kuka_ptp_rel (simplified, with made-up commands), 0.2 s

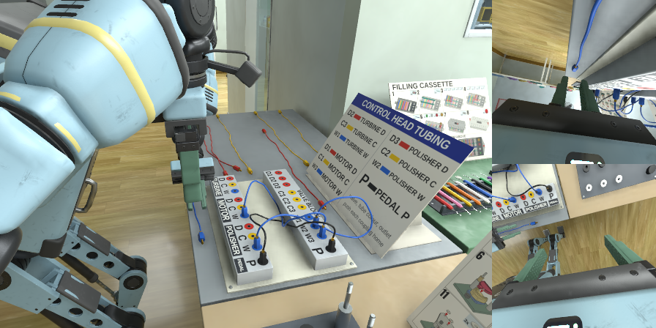R joints 159 85 -96 130 -61 115 -128, 299 -381 311, 0 0 -100, 0 -100 0, 110. L joints 136 0 -142 124 140 28 140, 320 -106 57, 0 -82 -58, 100 1 -1, 23. Torso joints 406. Base. Camera 287 -776 525, 21 86 -47, 97 -23 1

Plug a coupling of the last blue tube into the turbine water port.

R: PTP_REL {A1 -0.09, A2 0.14, A3 -0.07, A4 0.01, A5 -0.13, A6 -0.03, A7 -0.15}
L: PTP_REL {A1 -1.62, A2 -4.26, A3 0.63, A4 -4.08, A5 1.25, A6 0.24, A7 1.28}
